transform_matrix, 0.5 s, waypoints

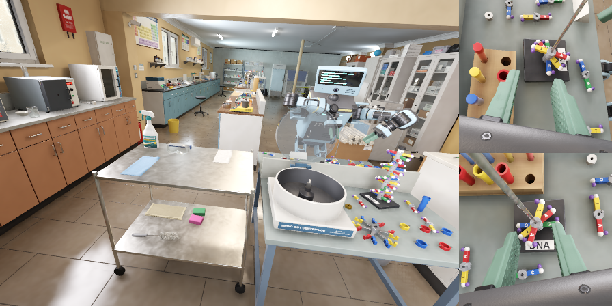R 457 -55 222, 54 12 -83, 20 -98 -2, 36. L 572 91 251, -13 -66 -74, -98 18 1, 36. Base. Camera 1830 -689 618, -91 -7 -40, -11 99 6
right matrix: 0.816 0.200 0.542 0.457 0.158 -0.980 0.124 -0.055 0.556 -0.015 -0.831 0.222; gripper: 0.036
left matrix: -0.126 -0.984 -0.129 0.572 -0.732 0.180 -0.657 0.091 0.670 0.012 -0.742 0.251; gripper: 0.036
base: 0.000 0.000 0.000

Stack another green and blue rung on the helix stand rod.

right matrix: 0.618 0.660 0.427 0.480 0.529 -0.751 0.395 -0.117 0.581 -0.018 -0.813 0.228
left matrix: -0.126 -0.984 -0.130 0.572 -0.732 0.180 -0.657 0.091 0.670 0.012 -0.743 0.251
